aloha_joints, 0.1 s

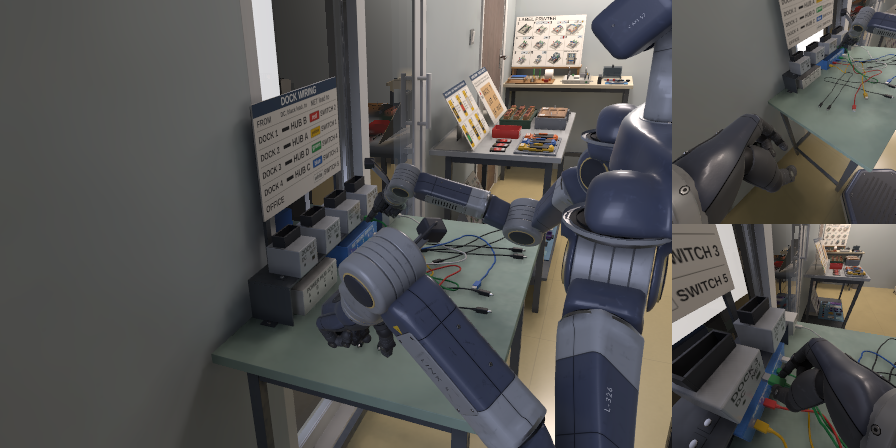R joints 41 53 -49 68 -3 -76 108, 669 -444 137, 60 0 -80, 1 -100 1, 3, tips 17 33 124, 16 58 126, 7 45 62, -10 43 56, -22 42 51. L joints 84 63 -48 109 99 -101 3, 364 301 273, -16 -34 -93, -91 42 0, 14, tips 15 -26 124, 16 -68 126, 6 -43 74, -10 -41 66, -21 -39 59. Torso joints 551. Base. Camera 119 891 714, 41 -83 -38, -90 -42 -6
[1.464, 1.093, -0.835, 1.898, 1.729, -1.766, 0.052, 0.15, 0.015, -0.026, 0.124, 0.016, -0.068, 0.126, 0.006, -0.043, 0.074, -0.010, -0.041, 0.066, -0.021, -0.039, 0.059, 0.710, 0.927, -0.862, 1.185, -0.059, -1.321, 1.881, 0.03, 0.017, 0.033, 0.124, 0.016, 0.058, 0.126, 0.007, 0.045, 0.062, -0.010, 0.043, 0.056, -0.022, 0.042, 0.051, 0.551, 0.000, 0.000, 0.000]

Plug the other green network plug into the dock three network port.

[1.463, 1.093, -0.835, 1.898, 1.729, -1.766, 0.051, 0.15, 0.015, -0.027, 0.124, 0.015, -0.068, 0.126, 0.006, -0.043, 0.074, -0.010, -0.041, 0.065, -0.021, -0.039, 0.059, 0.691, 0.954, -0.872, 1.149, -0.058, -1.331, 1.848, 0.00, 0.018, 0.045, 0.120, 0.018, 0.045, 0.121, 0.007, 0.045, 0.063, -0.011, 0.043, 0.056, -0.021, 0.041, 0.051, 0.551, 0.000, 0.000, 0.000]
